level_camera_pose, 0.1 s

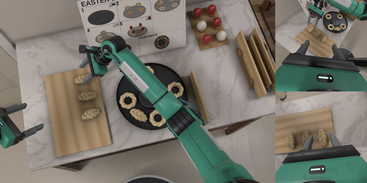R -231 1065 436, -64 74 -18, -27 1 96, 57. L -351 872 206, 54 68 50, 68 0 -74, 81. Base. Camera 1149, -1 95 32, 100 1 0
R442766359436574482473501596057 L412718301554568550568500426081 B500500500

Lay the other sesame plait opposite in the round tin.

R442766359436574481473501596057
